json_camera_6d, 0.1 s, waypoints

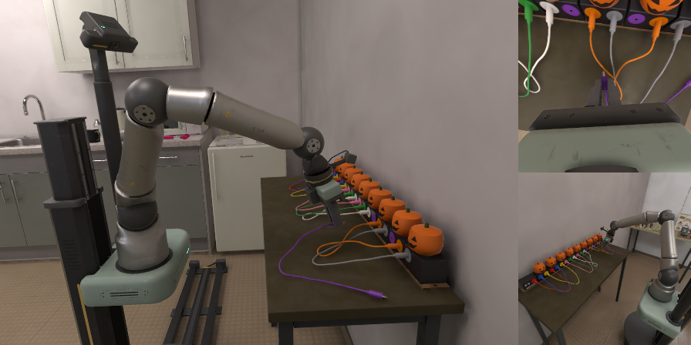R 198 124 813, 37 87 32, 23 25 -94, 10. Base. Camera 418, -5 -96 -26
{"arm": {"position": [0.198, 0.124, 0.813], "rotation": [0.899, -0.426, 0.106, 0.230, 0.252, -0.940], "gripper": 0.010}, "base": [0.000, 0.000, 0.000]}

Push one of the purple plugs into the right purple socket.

{"arm": {"position": [0.263, 0.138, 0.780], "rotation": [0.920, -0.387, -0.059, 0.046, 0.256, -0.966], "gripper": 0.000}, "base": [0.000, 0.001, 0.000]}
